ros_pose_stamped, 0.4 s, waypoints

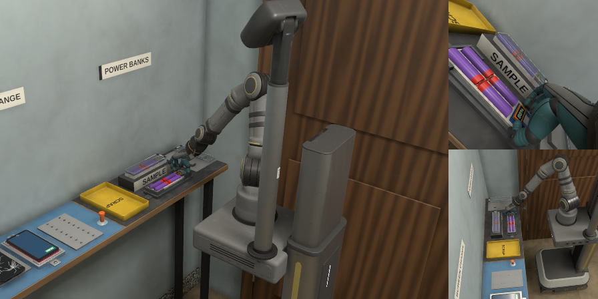R 450 -96 26, 2 0 -100, 100 0 2, 20, tips 13 16 91, 14 61 92, 6 37 57. Base. Camera -626 1266 953, 49 -76 -43, -83 -56 5
pose: {position: {x: 0.4501, y: -0.0960, z: 0.0263}, orientation: {x: 0.708, y: 0.706, z: 0.004, w: 0.008}}
gripper: {position: 0.0200}
thumb: {thumb_x: 0.0134, thumb_y: 0.0165, thumb_z: 0.0909}
index: {index_x: 0.0136, index_y: 0.0615, index_z: 0.0921}
middle: {middle_x: 0.0056, middle_y: 0.0367, middle_z: 0.0573}
base: {forward: 0.0000, left: 0.0000, turn_left: 0.000}

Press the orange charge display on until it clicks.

pose: {position: {x: 0.4498, y: -0.0959, z: 0.0332}, orientation: {x: 0.708, y: 0.706, z: 0.004, w: 0.008}}
gripper: {position: 0.0204}
thumb: {thumb_x: 0.0131, thumb_y: 0.0158, thumb_z: 0.0909}
index: {index_x: 0.0135, index_y: 0.0622, index_z: 0.0911}
middle: {middle_x: 0.0056, middle_y: 0.0367, middle_z: 0.0613}
base: {forward: -0.0001, left: 0.0001, turn_left: 0.000}
